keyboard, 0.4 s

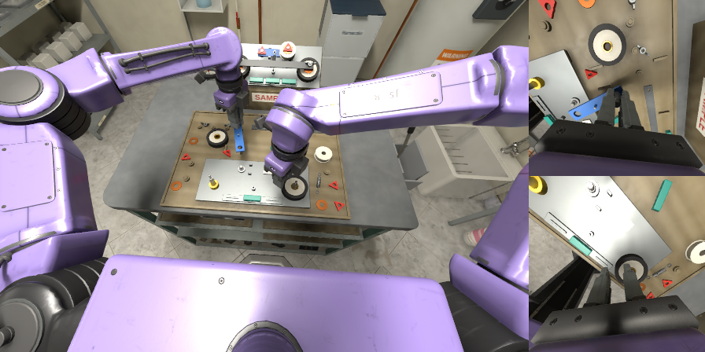R 47 434 234, -1 100 0, 65 0 76, 25. L -87 443 440, 1 100 -5, 51 4 86, 13. Base. Head 4 61. Camera 545, 0 88 48, 100 0 0

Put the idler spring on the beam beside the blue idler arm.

R> d70 f17 w21 e36 L> d39 r11 s50 i1 e38 x13
